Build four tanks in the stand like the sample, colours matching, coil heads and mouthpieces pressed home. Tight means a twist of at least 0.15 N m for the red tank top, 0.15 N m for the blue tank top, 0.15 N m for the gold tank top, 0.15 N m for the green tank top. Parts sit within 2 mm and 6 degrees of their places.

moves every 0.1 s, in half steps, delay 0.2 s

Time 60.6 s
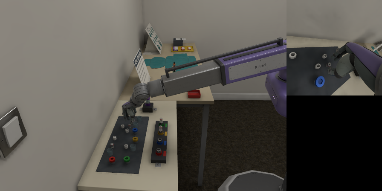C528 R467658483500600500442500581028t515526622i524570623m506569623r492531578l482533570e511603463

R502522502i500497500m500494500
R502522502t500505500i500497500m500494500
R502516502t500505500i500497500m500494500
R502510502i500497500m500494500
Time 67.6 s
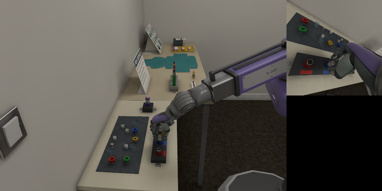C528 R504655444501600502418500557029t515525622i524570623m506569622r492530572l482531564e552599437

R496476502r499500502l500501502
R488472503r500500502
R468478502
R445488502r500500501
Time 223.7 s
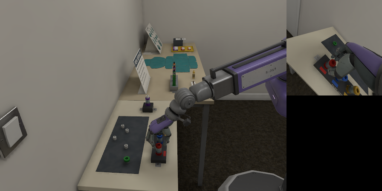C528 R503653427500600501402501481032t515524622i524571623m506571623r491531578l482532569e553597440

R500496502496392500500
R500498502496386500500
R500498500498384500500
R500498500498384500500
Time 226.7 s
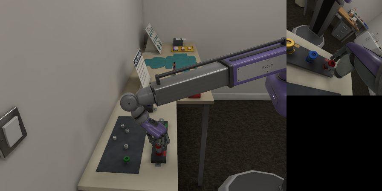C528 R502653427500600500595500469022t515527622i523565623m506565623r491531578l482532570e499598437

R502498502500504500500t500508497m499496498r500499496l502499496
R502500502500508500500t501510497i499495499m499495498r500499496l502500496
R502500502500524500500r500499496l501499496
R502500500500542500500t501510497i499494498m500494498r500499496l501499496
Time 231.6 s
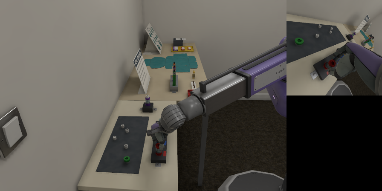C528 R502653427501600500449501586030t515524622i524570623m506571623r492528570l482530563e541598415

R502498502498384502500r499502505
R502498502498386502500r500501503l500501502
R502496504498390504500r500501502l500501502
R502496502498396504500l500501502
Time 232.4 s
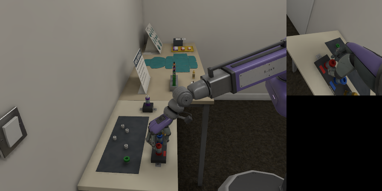C528 R502653427500600502410501457031t515524622i524570623m506571623r492531578l482533570e550597446

R500496502496386500500
R500496500496384500500
R500496502498384500500
R500498502498384498500
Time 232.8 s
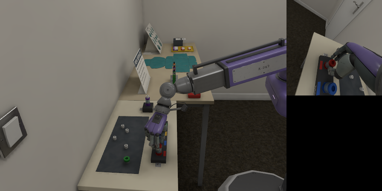C528 R502653427499600501455501411031t515524622i524570623m506571623r492531578l482533570e539598455

R500498502498384498500
R500498500498384498500
R502496500500384498500
R502496502502384498500
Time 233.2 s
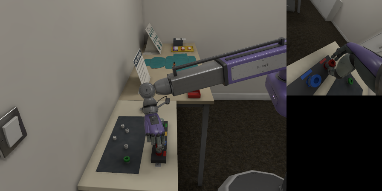C528 R502653427498600500540500408031t515524622i524570623m506571623r492531578l482533570e513598454

R502496502502394498500
R500496500500412496500
R502496500500440496500
R502498500500470498500
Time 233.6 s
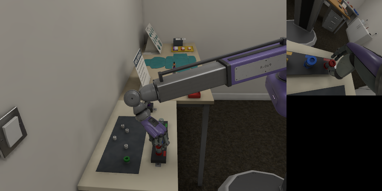C528 R502653427499600499590501457031t515524622i524570623m506571623r492531578l482533570e501598440

R502498500502490500500
hold
hold
Rt500501500i500501500m500499500
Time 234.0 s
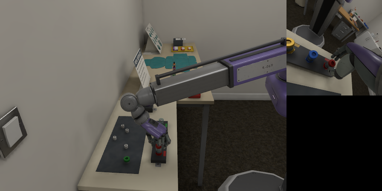C528 R502653427499600500595500470031t515524622i524571623m506571623r492531578l482533570e499599437

Rt500504500i500497500m500496500
Ri500497500
Rt500504500m500496500
Rt500503500i500497500m500496500
Rt500503500m500496500
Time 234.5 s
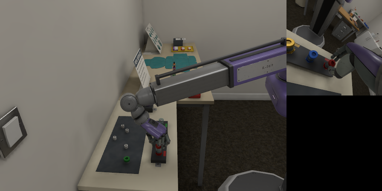C528 R502653427500600500595500469025t515528622i524568623m506567623r492531578l482533570e499599437

Rt500499500i500497500m500496500
Ri500497500m500501500
Rt500499500i500496500
R502498502i500498500
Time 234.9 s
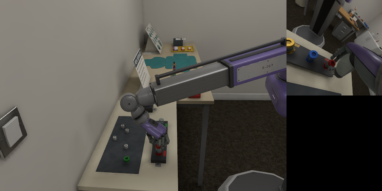C528 R502653427500600500595500469023t515527622i524565623m506564623r492531578l482533570e499599437

Rt501506499i499499500m500496499l501500500
Rt501510497i499498499m500494498r500499496l501499497
Rt501507498m500495499l501499496
R502498502498504500500t500507498i499496499r500499496l501499496
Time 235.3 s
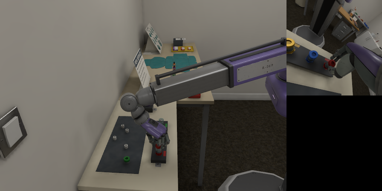C528 R502653427500600500595500469021t515529622i524565623m506564623r492531577l482532569e499599437

R502498502498510500500t500508498i499495499m500495499r500499496l502500496
R502500502500524500500t500509498m500494498r500499496l502500496
R502500500500542500500r500499496l501500496
R502500500500570500500t502510497i499495499r500499496l500499496
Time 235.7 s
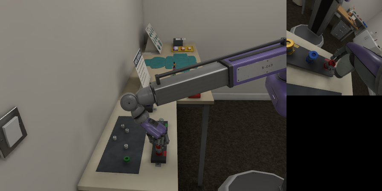C528 R502653427500600499594500465020t515529621i523564623m506564623r492530573l483532564e499599438

R502500502500596500500t502512497i499494499m499493498r500499496l500499496
R502500502500612500500t502513496m499492497r500499496
R502500502498616500500i499493498r500500496l500500498
R502500502498616502500r500500496
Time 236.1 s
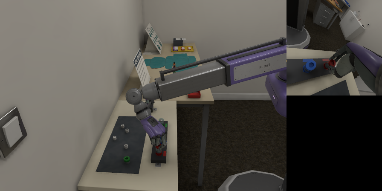C528 R502653427500600500557500418019t515529622i523564623m506564623r492528568l483531558e508599451

R502500502500616502500
R504500500500614502500
R504500500500616502500
R504500502500616502500
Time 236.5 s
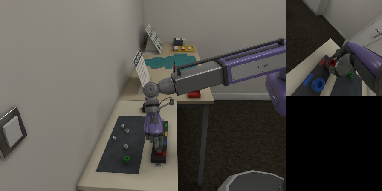C528 R502654427501600500492500400019t515529622i523564622m506563623r492528565l483531557e522598457

R502500502500614502500
R502500502500610502500
R504500500502604502500
R504500500502600502500
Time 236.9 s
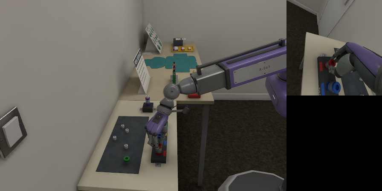C528 R502654427501600499424500435019t515529622i523564622m506563623r492528565l483531557e543598453

R502500500502600502500
R502500500502602502500
R502500500502608500500
R500500500502614500500
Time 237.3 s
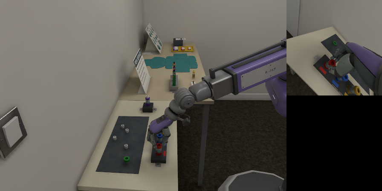C528 R502654427501600499400501507019t515530621i523564622m506563623r492528565l483531557e554597437

R500500500502616500500
R500500500502616500500t500513496i499494499r500501498l501500500
R502500500502616498500
R502500500502616498500
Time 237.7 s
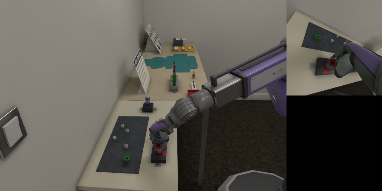C528 R502654427500600498426501568019t515529621i523564622m506563623r492528565l483531557e550598424

R502500500502616496500
R500500500502616496500
R500500500500616496500
R502500500500606498500
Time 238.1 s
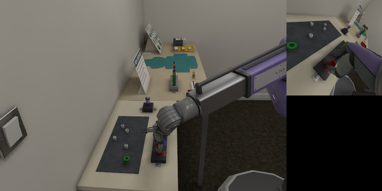C528 R502654427499600499506501600019t514530621i523564623m506563623r492529564l483531556e527598410

R502500502500588498500
R502498500500564496500
R500498500500534496500
R502500500500512498500
